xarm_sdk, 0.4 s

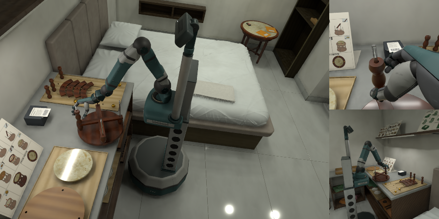R 529 285 950, 17 66 -73, 97 -25 0, 51, tips 15 14 124, 24 79 126, 6 80 126. Base. Camera -38 1192 2048, 4 -71 -71, -98 -16 11
arm.set_servo_cartesian([529.3, 284.9, 949.8, 179.9, -43.0, 75.3])
arm.set_gripper_position(451)
arm.move_thumb(14.9, 13.8, 123.9)
arm.move_index(24.2, 79.4, 125.5)
arm.move_middle(6.0, 79.9, 125.6)
base.move(0.0, 0.0, 0.0)

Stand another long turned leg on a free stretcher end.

arm.set_servo_cartesian([525.2, 257.1, 1012.9, 179.8, -42.9, 73.1])
arm.move_thumb(14.9, 13.7, 123.9)
arm.move_index(24.3, 79.4, 125.6)
arm.move_middle(5.9, 80.0, 125.6)
base.move(0.2, 0.0, 0.0)
